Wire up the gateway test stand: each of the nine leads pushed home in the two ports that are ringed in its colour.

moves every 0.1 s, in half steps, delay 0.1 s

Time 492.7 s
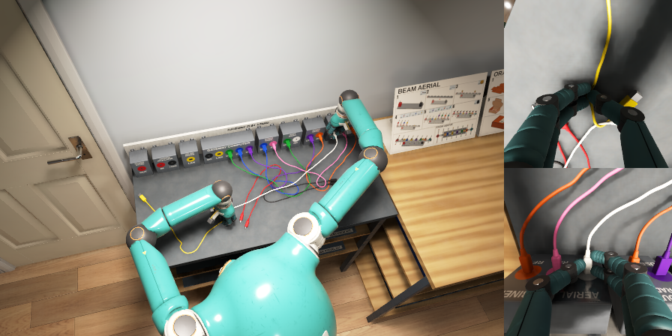C559 R596829494499600506405500470005t500489644i512511647m488510646e604764418 L479844399500600500423500563000t500508646i512496647m488495647e417790358

L468490499500502500500
L456490499
L443492499
L438494496498502500500e456490469
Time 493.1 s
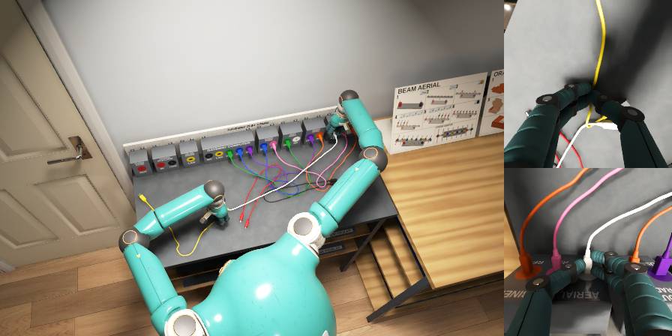C559 R596829494499600506405500470005t500489644i512511647m488510646e604764418 L472842398500600500423500564000t500508646i512496647m488495647e413789355

L434498498498504500500e457490467
L431500501500504500500
L433502504
L434502508500502500500
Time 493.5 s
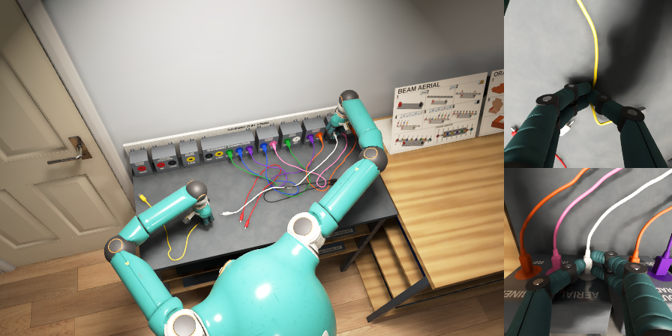C559 R596829494499600506405500470005t500489644i512511647m488510646e604764418 L457841397500600500425500566000t500507646i512496647m488495647e403787348

L433502514500504500500
L432502518
L432504518500502502500
L434504520500504502500
